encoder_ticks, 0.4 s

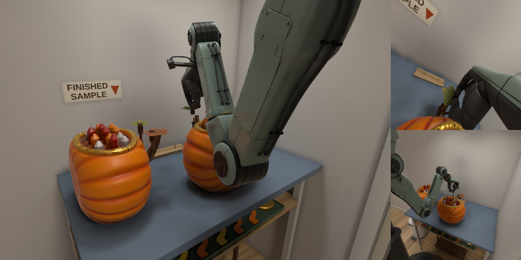R joints 24 15 134 -12 -109 -4, 507 -226 242, -5 -15 -99, 86 -51 4, 1, tips 23 40 128, 25 68 130, 8 54 76, -13 51 67. Torso joints 665. Base. Camera -13 336 414, 64 -70 -31, -74 -68 2
2326,2218,3568,1917,804,1998,1,23,40,128,25,68,130,8,54,76,-13,51,67,665,0,0,2048

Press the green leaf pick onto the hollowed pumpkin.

2336,2198,3574,1934,817,2000,0,23,46,125,26,63,127,8,54,76,-13,51,67,665,0,0,2048
